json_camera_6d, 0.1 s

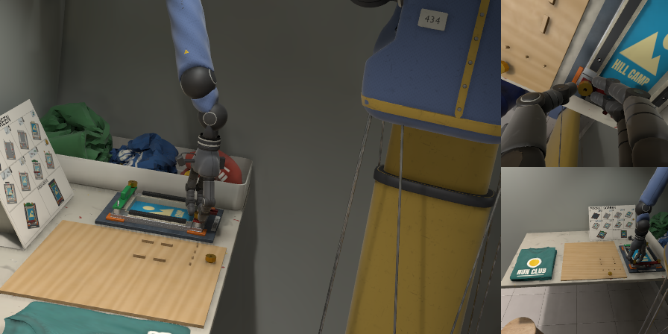R -136 118 2127, -15 95 28, -35 -32 88, 24, tips 0 -24 176, 15 22 178, -15 22 177. Camera 803, 15 -95 -28
{"arm": {"position": [-0.136, 0.118, 2.127], "rotation": [-0.926, -0.031, -0.377, -0.349, -0.316, 0.882], "gripper": 0.024, "thumb": [0.000, -0.024, 0.176], "index": [0.015, 0.022, 0.178], "middle": [-0.015, 0.022, 0.177]}}

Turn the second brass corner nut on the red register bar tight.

{"arm": {"position": [-0.135, 0.117, 2.127], "rotation": [-0.693, 0.105, -0.713, -0.706, -0.299, 0.642], "gripper": 0.019, "thumb": [0.000, -0.021, 0.176], "index": [0.015, 0.019, 0.178], "middle": [-0.015, 0.019, 0.177]}}
